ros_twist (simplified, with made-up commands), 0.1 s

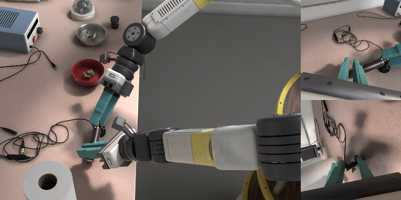R 752 224 32, 15 82 -55, -10 -54 -83, 35. L 738 331 42, 82 -2 -57, -19 -95 -23, 12. Camera 404 887 996, 19 -62 -76, -94 -34 5

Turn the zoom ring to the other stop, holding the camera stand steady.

right_twist: {linear: {x: 0.000, y: 0.000, z: 0.000}, angular: {x: 0.00, y: 0.00, z: 0.00}}
right_gripper: {position: 0.035}
left_twist: {linear: {x: 0.021, y: -0.006, z: -0.018}, angular: {x: 0.00, y: 0.00, z: 0.00}}
left_gripper: {position: 0.013}
